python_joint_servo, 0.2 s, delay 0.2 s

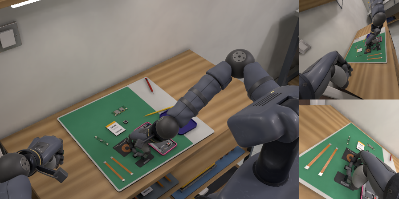R joints 105 13 -117 109 56 -61 106, 499 45 805, -3 10 -99, 99 11 -2, 2, tips 18 35 105, 18 59 108, 6 44 65, -10 42 57, -22 41 52. L joints 83 86 -65 107 123 -61 -33, 478 330 999, 17 -23 -96, -59 75 -29, 0, tips 21 -44 80, 17 -48 125, 6 -44 74, -10 -40 66, -22 -39 60. Torso joints 558. Base. Camera -167 533 1796, 59 -47 -66, -61 -79 2
right.servo_j([1.834, 0.221, -2.037, 1.899, 0.983, -1.069, 1.857])
right.gripper.move(0.002)
right.move_thumb(0.018, 0.035, 0.105)
right.move_index(0.018, 0.059, 0.108)
right.move_middle(0.006, 0.044, 0.065)
right.move_ring(-0.010, 0.042, 0.057)
right.move_little(-0.022, 0.041, 0.052)
left.servo_j([1.457, 1.499, -1.141, 1.867, 2.143, -1.062, -0.578])
left.gripper.move(0.000)
left.move_thumb(0.021, -0.044, 0.080)
left.move_index(0.017, -0.048, 0.125)
left.move_middle(0.006, -0.044, 0.074)
left.move_ring(-0.010, -0.040, 0.066)
left.move_little(-0.022, -0.039, 0.060)
torso.move(0.558)
base.move(0.000, 0.000, 0.000)

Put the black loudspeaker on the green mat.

right.servo_j([1.834, 0.221, -2.037, 1.900, 0.983, -1.070, 1.857])
right.gripper.move(0.003)
right.move_thumb(0.018, 0.033, 0.105)
right.move_index(0.018, 0.061, 0.108)
right.move_middle(0.006, 0.045, 0.065)
right.move_ring(-0.011, 0.043, 0.057)
right.move_little(-0.021, 0.041, 0.052)
left.move_index(0.017, -0.049, 0.125)
left.move_middle(0.006, -0.043, 0.074)
